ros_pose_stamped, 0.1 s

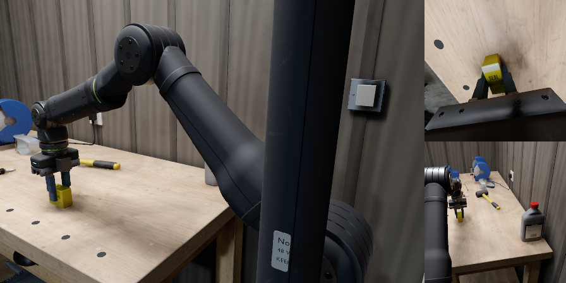R 70 701 31, 0 0 -100, 100 0 0, 29. Camera -386 -56 394, 83 49 -25, 51 -86 2
pose: {position: {x: 0.0697, y: 0.7008, z: 0.0306}, orientation: {x: 0.707, y: 0.708, z: 0.000, w: 0.000}}
gripper: {position: 0.0286}

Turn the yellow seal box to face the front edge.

pose: {position: {x: 0.0696, y: 0.7009, z: 0.0307}, orientation: {x: 0.706, y: 0.708, z: 0.001, w: 0.000}}
gripper: {position: 0.0566}
